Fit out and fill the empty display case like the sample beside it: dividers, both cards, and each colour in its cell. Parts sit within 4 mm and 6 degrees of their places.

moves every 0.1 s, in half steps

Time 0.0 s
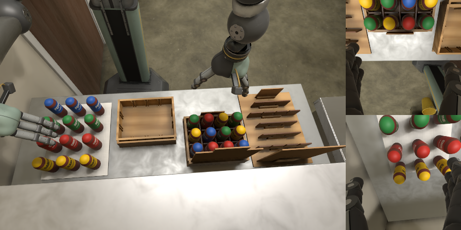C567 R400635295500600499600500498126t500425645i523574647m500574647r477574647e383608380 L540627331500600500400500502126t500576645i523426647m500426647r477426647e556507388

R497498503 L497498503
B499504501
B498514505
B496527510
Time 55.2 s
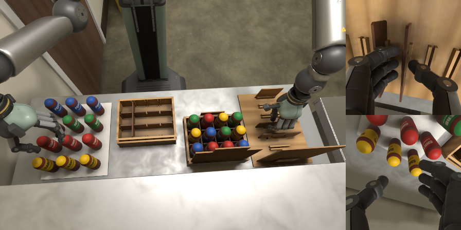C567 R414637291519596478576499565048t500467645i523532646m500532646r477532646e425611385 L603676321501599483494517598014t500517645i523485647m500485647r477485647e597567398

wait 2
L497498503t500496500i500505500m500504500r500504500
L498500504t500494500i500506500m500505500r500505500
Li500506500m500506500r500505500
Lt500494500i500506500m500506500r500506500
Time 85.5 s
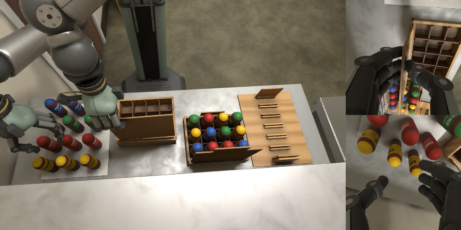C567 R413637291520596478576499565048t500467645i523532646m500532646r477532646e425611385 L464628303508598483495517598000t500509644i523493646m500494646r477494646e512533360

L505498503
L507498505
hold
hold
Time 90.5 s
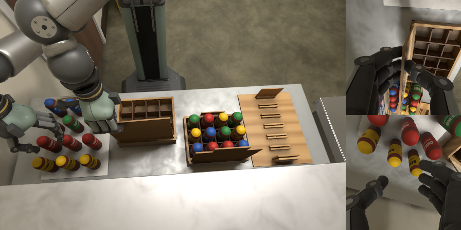C567 R413637291520596478576499565048t500467645i523532646m500532646r477532646e425611385 L462631301509598485495516599000t500509644i523493646m500494646r477494646e506537362

L504502505500500503500
L508504503500500503500
L511508504500500506500
L511512506500500506500
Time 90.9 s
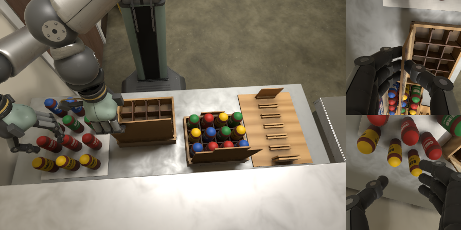C567 R413637290520596478576499565048t500467645i523532646m500532646r477532646e425611385 L463633301506599485494516599000t500509644i523493646m500494646r477494646e509538361

L514518504500500506500
L511526504500500506500
L511530504498500504500
L510532505
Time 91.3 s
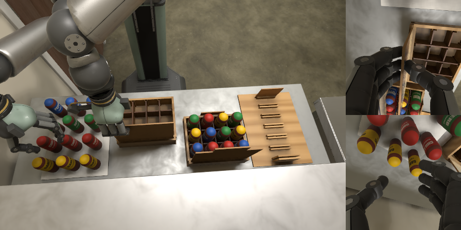C567 R413637290520596479576499565048t500467645i523532646m500532646r477532646e425611385 L465639302503599484494516599000t500509644i523493646m500494646r477494646e514541360

L508526503
L504518502
L503510503
L501506504
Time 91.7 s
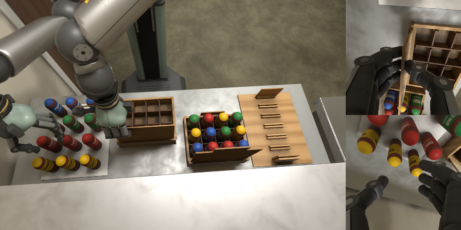C567 R413637290520596478576499565048t500467645i523532646m500532646r477532646e425611385 L466643302503599484494516598000t500509644i523493646m500494646r477494646e514544360

L503502503
L503500503
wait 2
Lt500488494i500507497m500507497r500507497
L503498503t500501500i500501500m500501500r500501500
Li500499500m500499500r500499500
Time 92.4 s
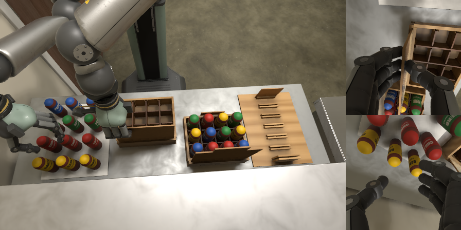C567 R413637291520596478576499565048t500467645i523532646m500532646r477532646e425611385 L466643301503599484494516598000t500511644i523493646m500493647r477493647e514544360

hold
Lt500500499i500499500m500499500r500499500
L503496503i500499500m500499500r500499500
L504482505t500504500i500495500m500495500r500495500
L504466505498504501500t500506501i500494500m500493500r500493500
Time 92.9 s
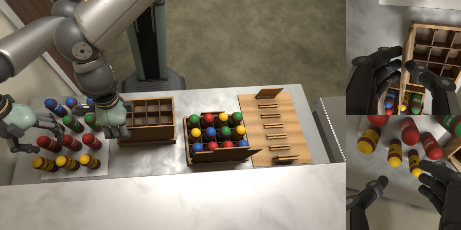C567 R413637290520596479576499565048t500467645i523532646m500532646r477532646e425611385 L466641302503599484494516598006t500513644i523489646m500490647r477490647e515543360

L511454506498516501500t500506501
L523448512501528502500t500503501
L546446516501538502500t500501501m500499500
L565454523500544500500
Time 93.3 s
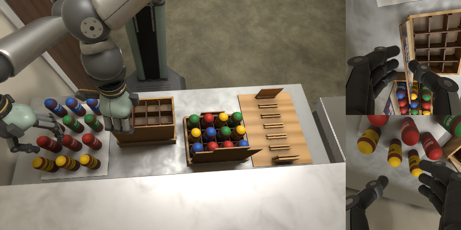C567 R413637291520596479576499565048t500467645i523532646m500532646r477532646e425611385 L472631304498599484517517597014t500517645i523486646m500485647r477485647e525535359

L582462530500550500500
L590470533500554500500
L593478533500556500500
L593486533501554502500
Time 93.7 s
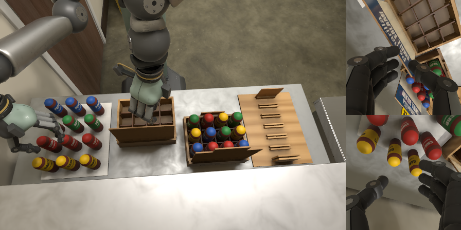C567 R414637291520596479576499565048t500467645i523532646m500532646r477532646e425611385 L491625311492599485554517582014t500517645i523485646m500485647r477485647e549527362

L593494533501554502500
L594498532500556500500e581482535
L593504533502556499500e571484536
L594506532502554499500e567490537
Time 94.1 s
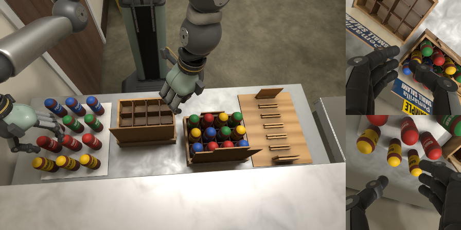C567 R414637291520596478576499565048t500467645i523532646m500532646r477532646e425611385 L511626318486599490583517554014t500517645i523485646m500485647r477485647e569523370

L593508533500554500500e560490538
L593510533500556500500e558496539
L590512530500554500500e556516536
L591514532502556499500e556528536
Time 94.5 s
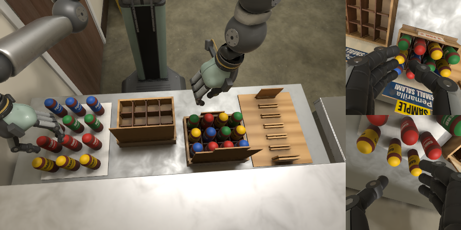C567 R414637291520596478576499565048t500467645i523532646m500532646r477532646e425611385 L532628325483599497597517516014t500517645i523485646m500485647r477485647e583523380

L593516531502556499500e544524533
L590516530499554498500e539522532
L590518530499554498500e535522531
L587518533502556499500e527524525
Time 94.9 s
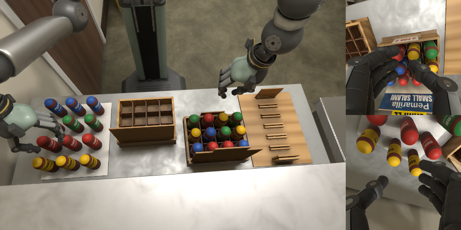C567 R414637291520596478576499565048t500467645i523532646m500532646r477532646e425611385 L552632332484599504596517476014t500517645i523485646m500485647r477485647e593528389

L587520533502556499500e525522523
L587522533499556498500e523524523
L587524533499556498500e516514518
L587526536502556499500e513512515
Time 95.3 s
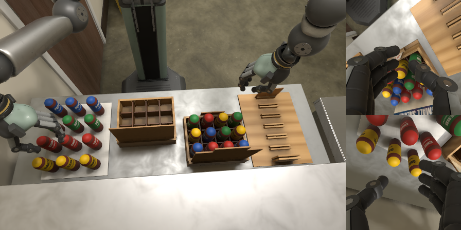C567 R414637291520596479576499565048t500467645i523532646m500532646r477532646e425611385 L569637338486599510580517443014t500517645i523485646m500485647r477485647e599532395

L584524533500556497500e512518514
L582532537499556498500
L579536540500556500500e513520515
L575538538500554500500e511522512
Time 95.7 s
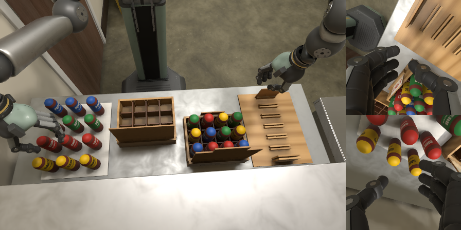C567 R414637291520596478576499565048t500467645i523532646m500532646r477532646e425611385 L589645347491599515546517413014t500517645i523485646m500485647r477485647e602536399

L571540536500552497500e509528511
L564540534500550497500e508530509
L552532529500542500500
L541528523499534498500
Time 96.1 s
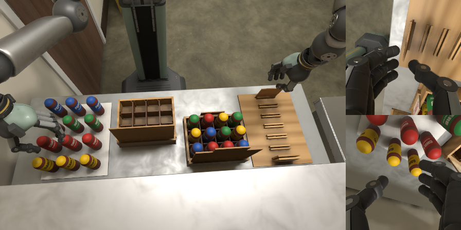C567 R414637291519596478576499565048t500467645i523532646m500532646r477532646e425611385 L603654353497599517514517403014t500517645i523485646m500485647r477485647e605541403

L524522516499522498500e503518500
L513518512500512500500e499518498
Le499514496
L498500501
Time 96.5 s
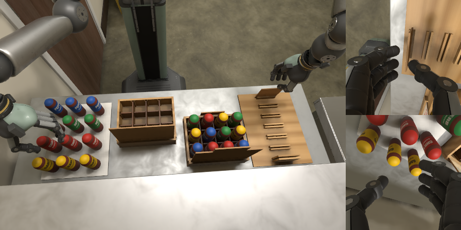C567 R414637291520596478576499565048t500467645i523532646m500532646r477532646e425611385 L606657355499599517506517402014t500517645i523485646m500485647r477485647e605544404

hold
hold
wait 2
L494498502
L491498502
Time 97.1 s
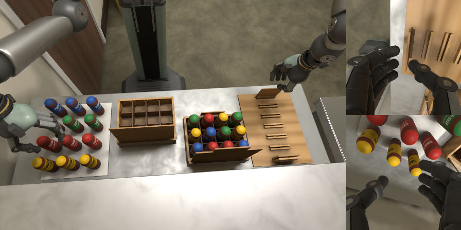C567 R414637291519596478576499565048t500467645i523532646m500532646r477532646e425611385 L606657355499599517506517402014t500517645i523485646m500485647r477485647e605544404

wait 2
L497496503
hold
L498500501
L498514501
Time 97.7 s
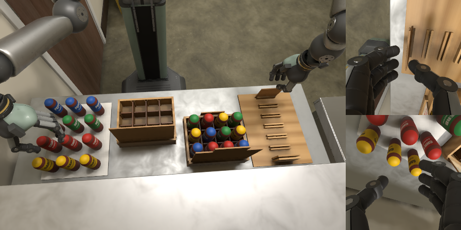C567 R414637291519596478576499565048t500467645i523532646m500532646r477532646e425611385 L605657355499599517506517402014t500517645i523485646m500485647r477485647e605544404

L498530501
L498540501
L498542504
L497536503
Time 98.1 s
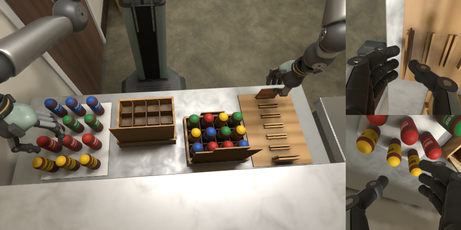C567 R414637290519596478576499565048t500467645i523532646m500532646r477532646e425611385 L605666355499599517506517402014t500517645i523485646m500485647r477485647e603549401

L497526503
L497512503
hold
hold
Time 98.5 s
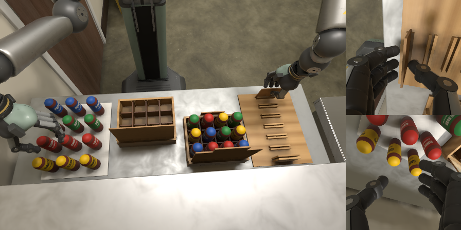C567 R414637291519596478576499565048t500467645i523532646m500532646r477532646e425611385 L605670355499599517506517402014t500517645i523485646m500485647r477485647e602551400

L497498503t500498500m500502500r500502500
L498500501t500494500i500504501m500505500r500505500
Lm500505500r500505500
Lt500494500i500505500m500506500r500505500
Lt500494500i500506500m500506500r500506500
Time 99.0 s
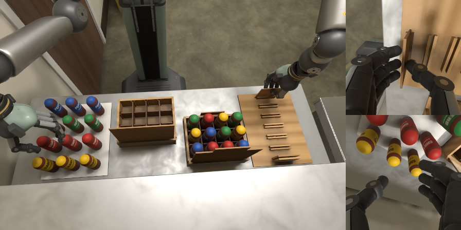C567 R414637291520596478576499565048t500467645i523532646m500532646r477532646e425611385 L605670355499599517506517402004t500512645i523489647m500490647r477490647e602551400

Lt500494500i500506500m500506500r500506500
Lt500499500i500506500m500501500
Lt500489495i500505497m500506497r500505497
Lt500479488i500509494m500511494r500509494
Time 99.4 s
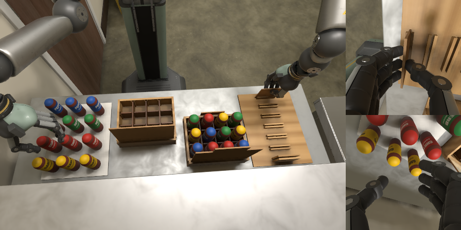C567 R414637291520596478576499565048t500467645i523532646m500532646r477532646e425611385 L605670355499599517506517402000t500510646i523493647m500493647r477493647e602551400

Lt500472483i500512493m500514493r500513493
hold
L497494503i500513494m500515493r500514494
L497480503
L497464503
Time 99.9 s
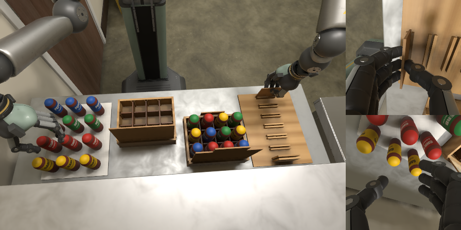C567 R414637290519596478576499565048t500467645i523532646m500532646r477532646e425611385 L605669355499599517506517402000t500508645i523493646m500493647r477493646e603550401

L495458504
L491462502
L476468503
L459474504
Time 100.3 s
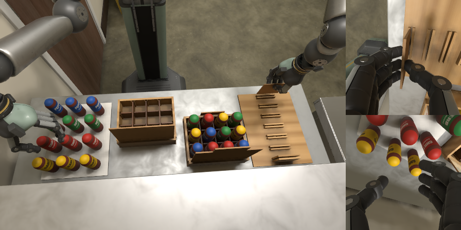C567 R414637291519596478576499565048t500467645i523532646m500532646r477532646e425611385 L603661355499599517506517402000t500508645i523493646m500493647r477493646e605547403

L437474507
L421476510e498490494
L404482512498500501500e494490490
L394486512e490498482
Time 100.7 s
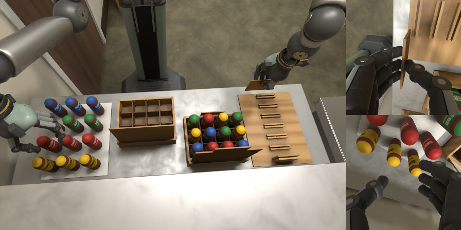C567 R414637291519596479576499565048t500467645i523532646m500532646r477532646e425612385 L587657356499599516506516402000t500508645i523493646m500493647r477493646e605544403

L387492513500500503500e483502475
L388498515500498503500e480506467
L387500513498500504500e477510464
L388502515498500504500e472512458
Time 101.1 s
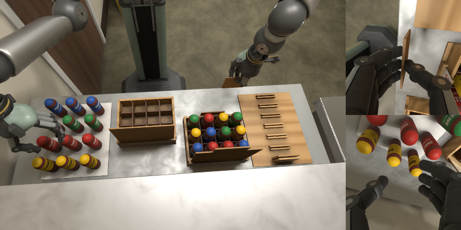C567 R414637291519596479576499565048t500467645i523532646m500532646r477532646e424611385 L563656359497599515506516401000t500508645i523493646m500493647r477493646e601545398

L388502515
L388504515
L390506514500500503500
L390506514498500504500
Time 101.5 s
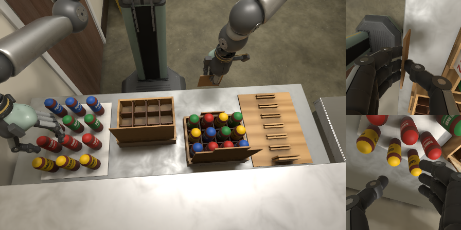C567 R414637291519596478576499565048t500467645i523532646m500532646r477532646e425611385 L539658361496599515506515401000t500508645i523493646m500493647r477493646e593549387

L390504511e443516446
L390504508e436514444
L388504502498500504500e425518444
L388504496
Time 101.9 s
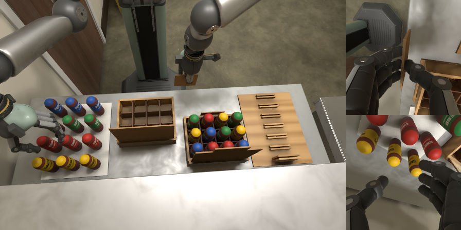C567 R414637291519596478576499565048t500467645i523532646m500532646r477532646e425611385 L516659362494599514506514401000t500508645i523493646m500493647r477493646e579553376

L390504490
L396504481498500501500
L403500471497500503500
L415498460
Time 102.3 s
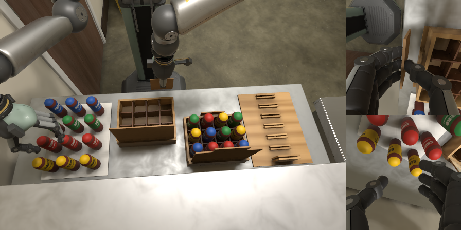C567 R414637290520596478576499565048t500467645i523532646m500532646r477532646e425611385 L493660357493599513506513401000t500508645i523493646m500493647r477493646e561556366

L432500461
L445502471500500503500
L462504480
L480506489
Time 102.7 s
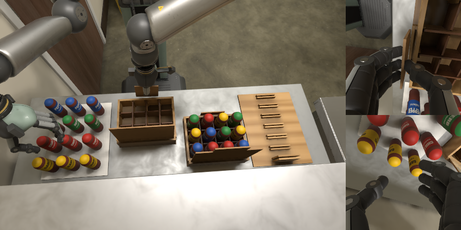C567 R413637290520596478576499565048t500467645i523532646m500532646r477532646e425611385 L481661350492599513506513401000t500508645i523493646m500493647r477493646e548558362

L490504495
hold
hold
L503498503
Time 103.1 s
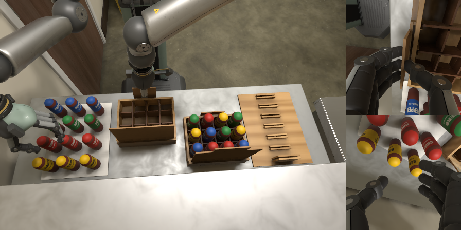C567 R414637291520596478576499565048t500467645i523532646m500532646r477532646e425611385 L479662349492599512506513401000t500508645i523493646m500493647r477493646e547559362

hold
hold
L503498500
L506500500
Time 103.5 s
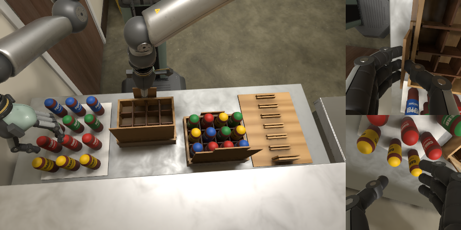C567 R414637291520596478576499565048t500467645i523532646m500532646r477532646e425611385 L479661348492599512506513401000t500508645i523493646m500493647r477493646e547559362

L504500502
hold
hold
L499502498497502500500
L499506496496502498500
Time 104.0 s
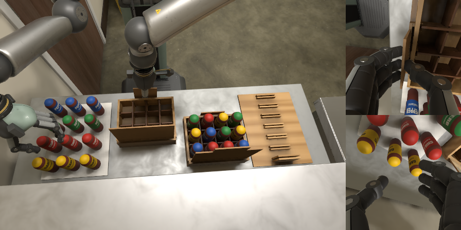C567 R414637291520596478576499565048t500467645i523532646m500532646r477532646e425611385 L479662348492599512505512401000t500508645i523493646m500493647r477493646e547559362

L499506496
L499506496
L502506499
L503506500
